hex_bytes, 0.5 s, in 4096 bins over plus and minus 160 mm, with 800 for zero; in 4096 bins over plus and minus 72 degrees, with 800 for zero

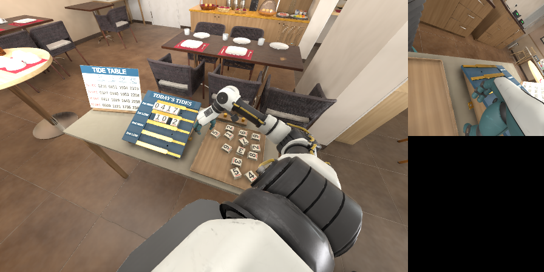R 14 549 480, -4 99 15, -93 2 -36, 50, tips 15 14 124, 24 79 125, 7 79 125, -10 40 66, -22 39 59. Base. Head -40 50. Camera 674, 1 78 62, 100 -2 0

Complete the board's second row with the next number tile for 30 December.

BCB3F9A457BE8BA5547A5800800800800800800800800800800800800800800800800800800800800
